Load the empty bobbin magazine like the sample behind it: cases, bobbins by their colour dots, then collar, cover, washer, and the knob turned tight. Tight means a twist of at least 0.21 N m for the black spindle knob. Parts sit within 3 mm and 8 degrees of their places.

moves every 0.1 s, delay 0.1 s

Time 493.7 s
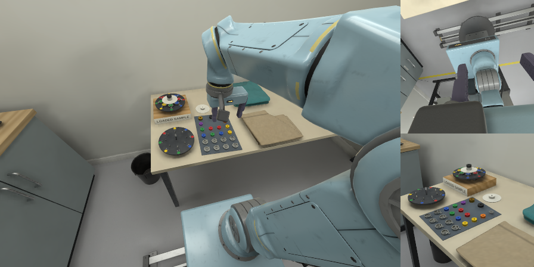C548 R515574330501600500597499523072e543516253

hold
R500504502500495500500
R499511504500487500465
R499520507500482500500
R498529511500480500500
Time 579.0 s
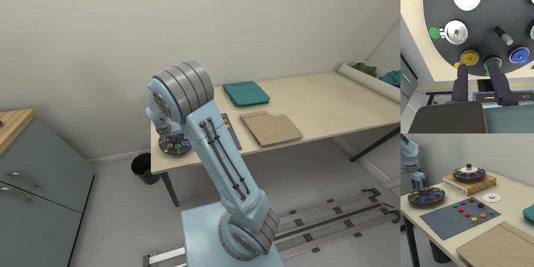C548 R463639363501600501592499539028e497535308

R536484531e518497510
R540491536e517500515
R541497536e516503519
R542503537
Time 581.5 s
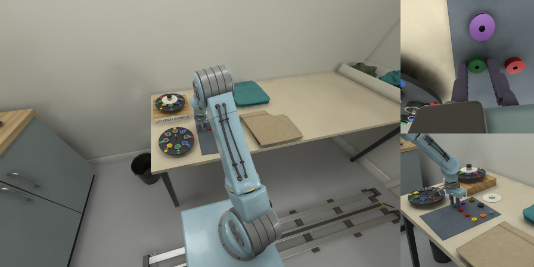C548 R503657397500600500592500540025e512549337

hold
hold
hold
R500499500
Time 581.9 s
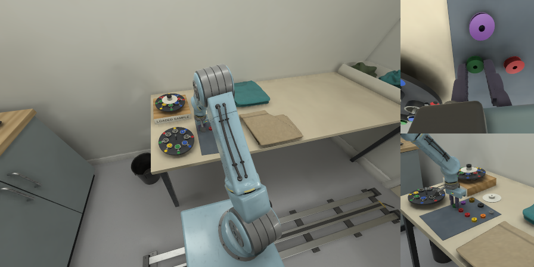C548 R503657397500600500592500540023e512549337

R500492500
R499484499
R494474497
R487467493
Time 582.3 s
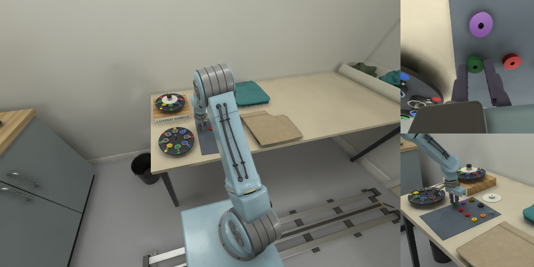C548 R502652397500600500592500540023e512546334

R476465486
R466469480
R457475475
R455483473
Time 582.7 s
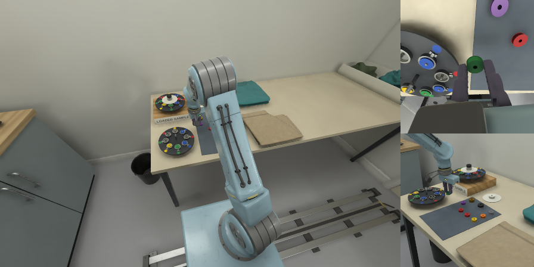C548 R492639391500600501592500540023e509540326

R452490472
R453496473
R452502473e476502484
R453507474e475505486
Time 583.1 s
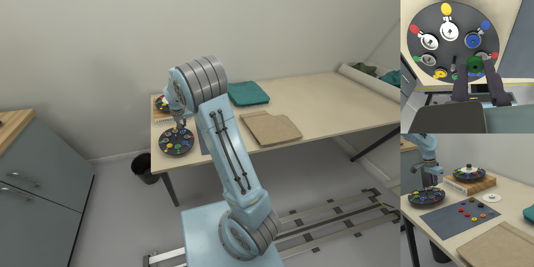C548 R470634378500600500592500540023e499538315

R461513478e478508491
R469517482e481509496
R480517489e486508500
R490515495e491507502
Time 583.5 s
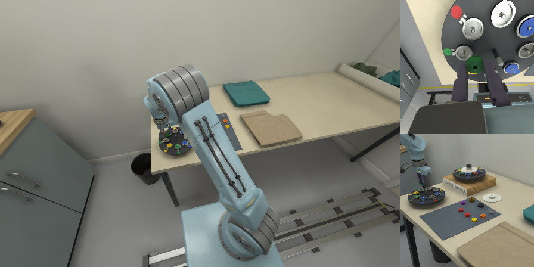C548 R454640369500600500592499540023e490541312

R497509498
hold
hold
hold
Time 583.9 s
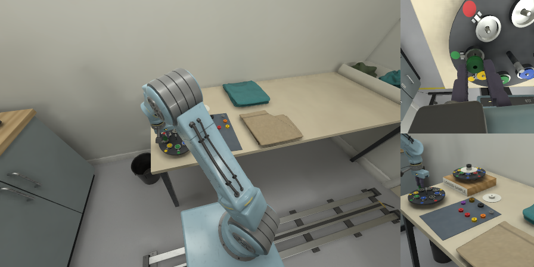C548 R452643368500600500592500540023e489542313

R500504501
R500507501
R500507501
R501506501
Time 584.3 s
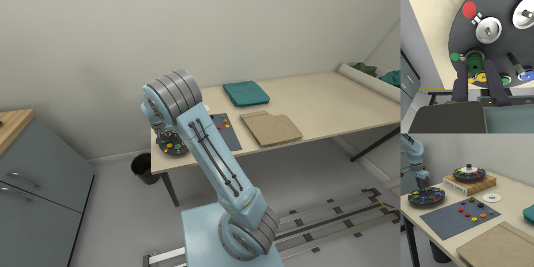C548 R452645368500600500592500540023e489543314

R501505501
R500506501
hold
hold
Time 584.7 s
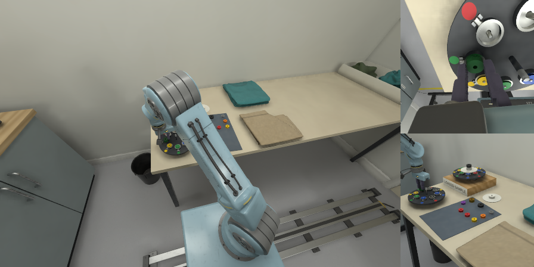C548 R452647368500600500592500540023e488544315

hold
R500502501
R500504501500500500510
R500503501500500500505
hold
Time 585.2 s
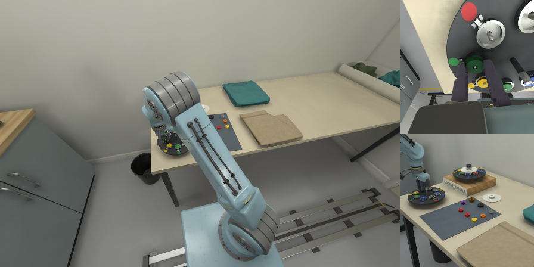C548 R452648368500600500592500540029e488545315

hold
R501499500
R501493500
R501486500
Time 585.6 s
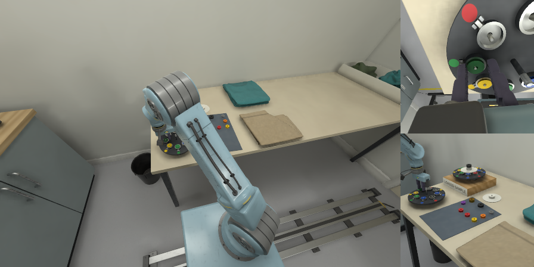C548 R452648368500600500592500540028e488544314

R507478503
R515474507500500500503
R528473513
R536478517
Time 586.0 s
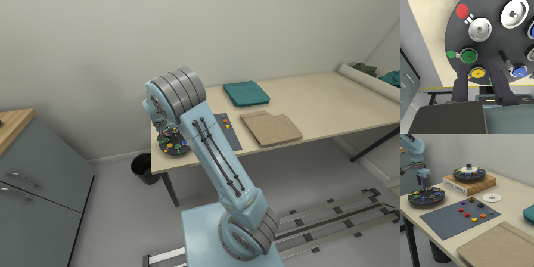C548 R457638371500600500592500539031e495539313

R542484520
R545489522
R546494523
R545499523
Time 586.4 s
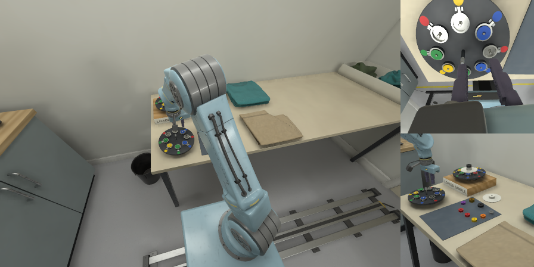C548 R476632380500600500592500539031e505536316

R547503523
R546507522
R546512522
R544516522
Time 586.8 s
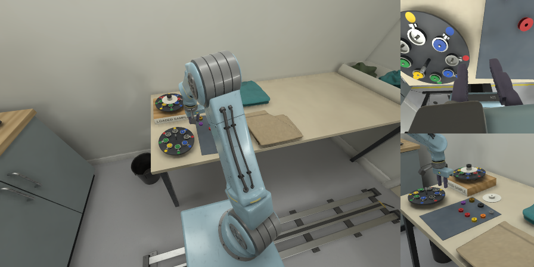C548 R496633390500600500592500540031e513537324

R540522520
R536528518
R527530514
R516529508e501515517
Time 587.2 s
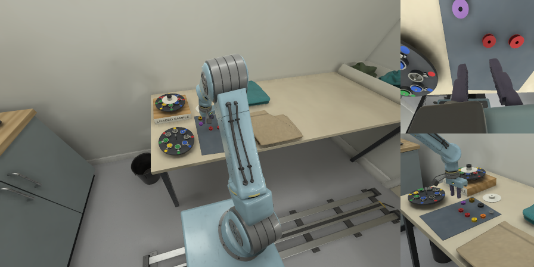C548 R513644398500600500592500540031e519543333

R508523504
R503518502
R502509500
R500503500
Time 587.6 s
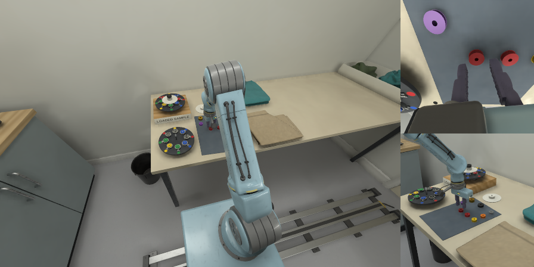C548 R516653399500600500592500540031e518547338

hold
hold
R500503500
R501507499
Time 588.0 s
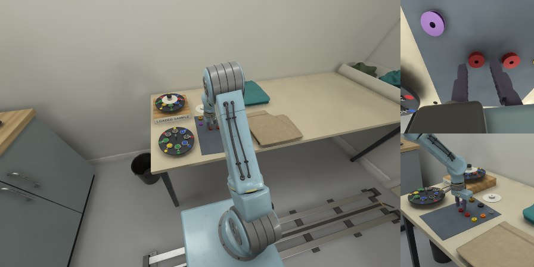C548 R516654399500600500592500540031e518547338

R501509499
R500507500
R500504500
hold
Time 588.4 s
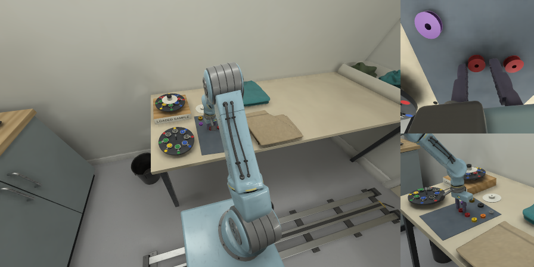C548 R516657399500600500592500540031e518549339

R500500500
R500500500500500500469
hold
R500500500
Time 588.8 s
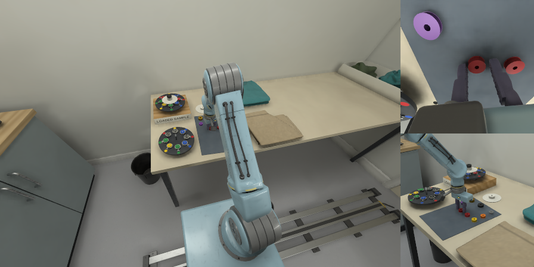C548 R516657399500600500592500540024e518549339

hold
hold
hold
R500499500
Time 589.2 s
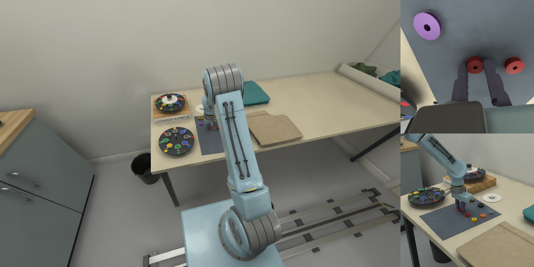C548 R516657399500600500592500539023e518549339

R500493500
R497485499
R488479496
R477476492
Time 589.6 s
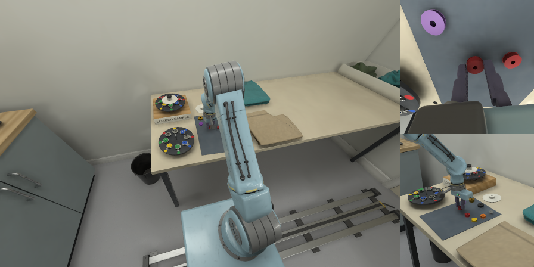C548 R514651398500600500592500539023e518546336

R464478488
R454483485
R449488484
R447491483
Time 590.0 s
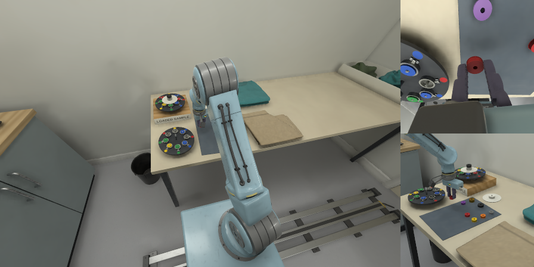C548 R496643393500600500592500539023e509542328

R448494483
R447496483
R448498483
R450499484
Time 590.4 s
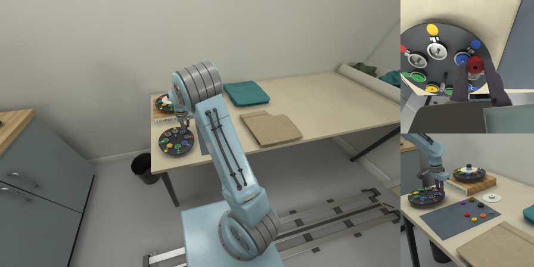C548 R473641385500600500592500539023e499543322

R456501486
R462503488
R472505491
R482504494
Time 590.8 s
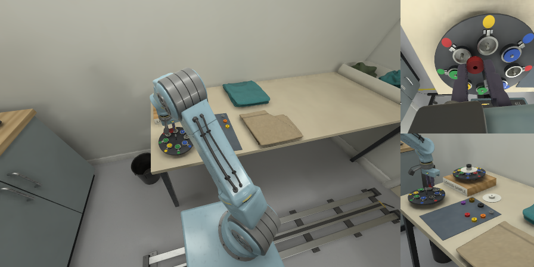C548 R456643380500600500592500539023e491546320

R492503497
hold
hold
hold
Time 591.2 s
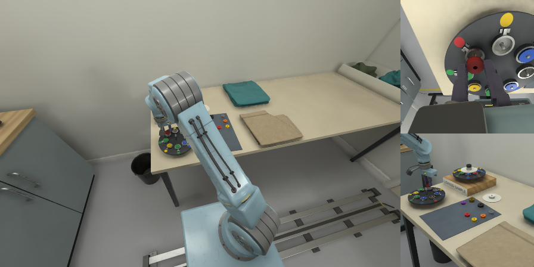C548 R454643379500600500592500539023e489547319

R500503501501500499500
R501506501
R500507501501500499500
R501506501
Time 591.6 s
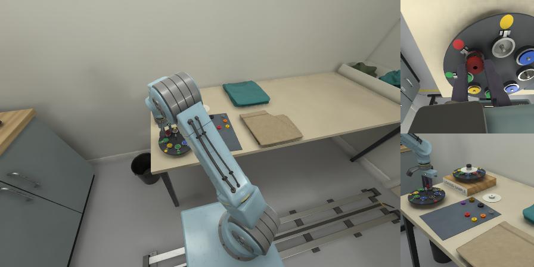C548 R454645379501600501592498539023e488548320

R500506500
R500506501
R500503501
hold
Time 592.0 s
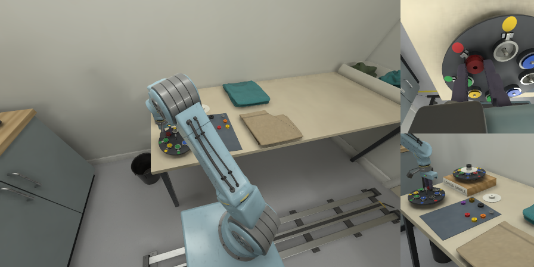C548 R454647379501600501592498539023e488548320

hold
R500502500
R500503500500500500510
R500503500500500500505
hold
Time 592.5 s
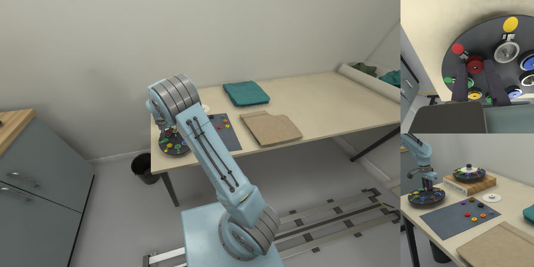C548 R454648379501600501592498539031e488549320

hold
R501499500
R503494501
R507488502e503494496
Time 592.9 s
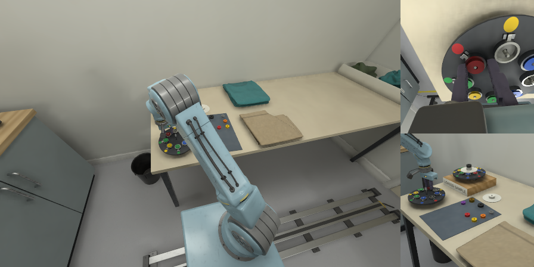C548 R454647379501600501592499539028e488548320

R521487506
R534490510500500500503
R543494513500500500503
R549495515
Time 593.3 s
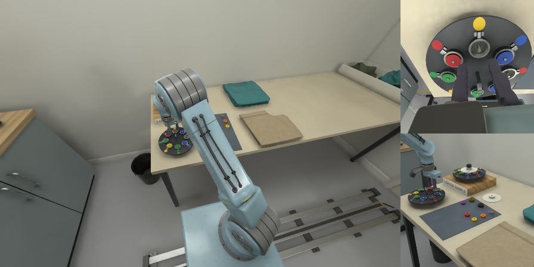C548 R467643383501600501592498539031e495544321

R552497515
R553499515
R553501516499500500500
R553502516
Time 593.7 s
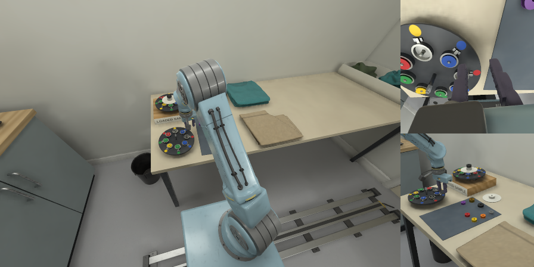C548 R490643390501600501592499539031e507541326

R551504515
R551505515
R553508516
R550510515
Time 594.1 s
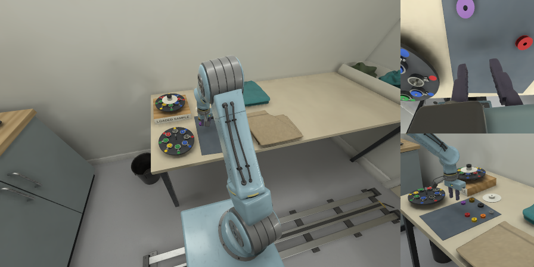C548 R513645397501600500592499540031e518542332

R543512512
R534514510
R523515507500500501500
R512513504
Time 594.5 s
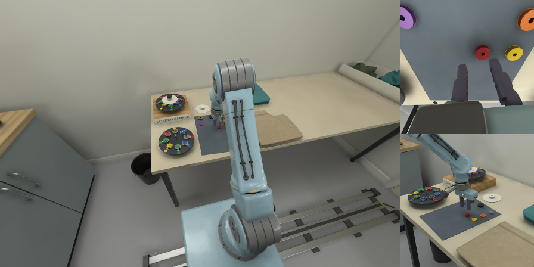C548 R528651401500600500592500539031e526546338

R504508502
hold
R500500500
hold
hold
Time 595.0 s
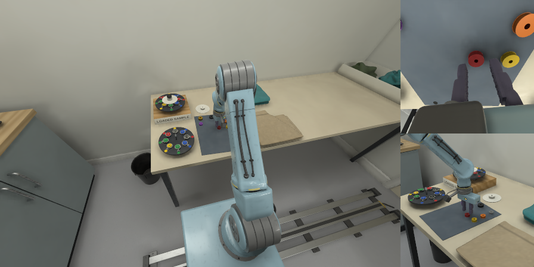C548 R529653402500600500592500539031e527547339

R500504499
R500509499
R500510500e495505504
R501508500500500499500e495505503
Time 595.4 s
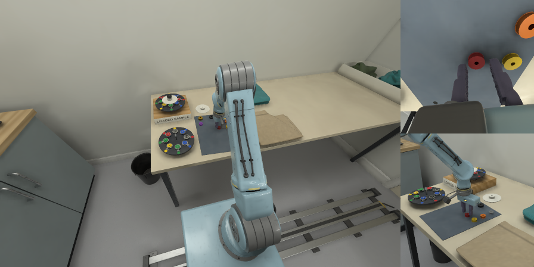C548 R529656401500600500592500539031e526548341

R500504500e498502501
Re500501501
hold
R500500500500500500469
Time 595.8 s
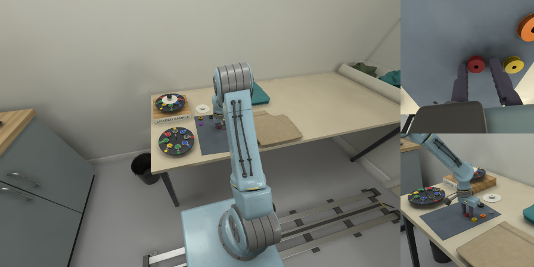C548 R529657401500600500592500539031e526549341

hold
hold
hold
hold
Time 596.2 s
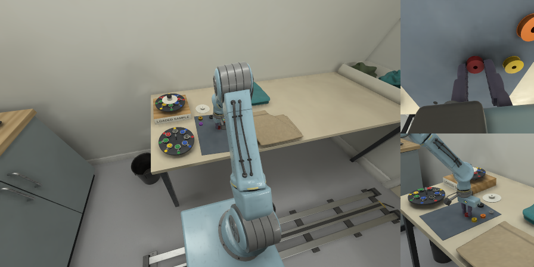C548 R530657401500600500592500539023e526549341

hold
R499499500
R499493499
R497485498
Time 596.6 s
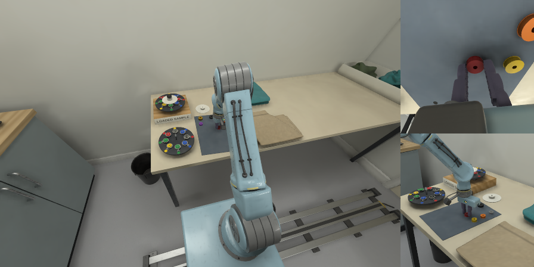C548 R529656401500600500592500539023e526548340

R488479493
R477477487
R465480480500500500500
R457484477
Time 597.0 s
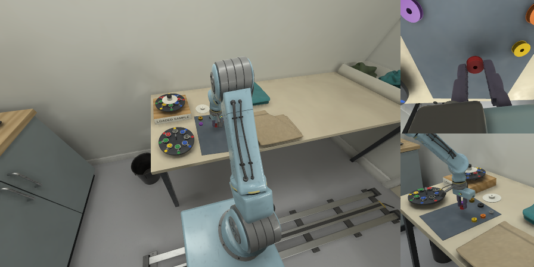C548 R520647396500600500592499539023e521542333

R452489475
R452492474
R451495473
R452497474
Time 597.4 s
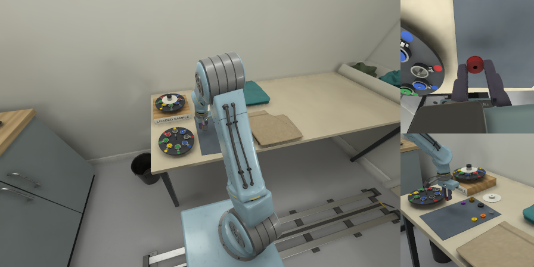C548 R499643385501600500592499539023e512537323

R457499477
R464500481
R475502486
R482503490
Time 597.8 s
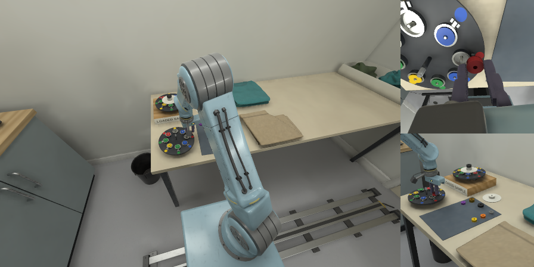C548 R483643376501600500592499539023e504537318

R491502495
R497501498
R500500500500500501500
hold
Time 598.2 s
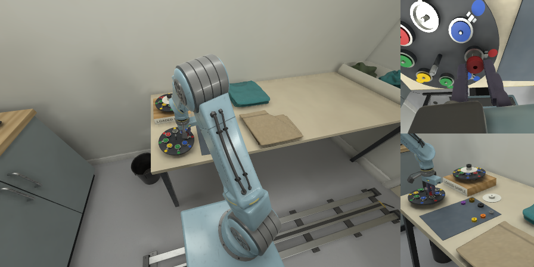C548 R481643375500600500592500539023e503537317

hold
R500503501
R500506501
R501507500
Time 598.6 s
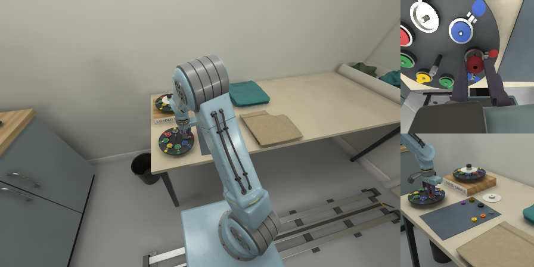C548 R481644375500600500592500539023e503537318

R501507500
R500506500
R500505500
R500503500
